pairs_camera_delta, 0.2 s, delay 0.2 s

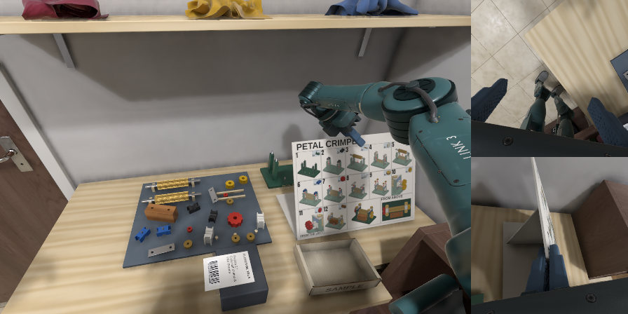R 377 -46 647, 75 63 20, 17 11 -98, 3. L -426 180 255, 0 81 58, 64 -45 63, 110. Base. Head -21 36. Camera 593, 0 -81 -58

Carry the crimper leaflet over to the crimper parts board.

R: position x=-1 y=-31 z=-21 rotation rx=-0.1 ry=+0.0 rz=+0.1 grip=+1 | L: position x=+0 y=+0 z=-1 | base forward=+0 left=+0 turn_left=+0.0
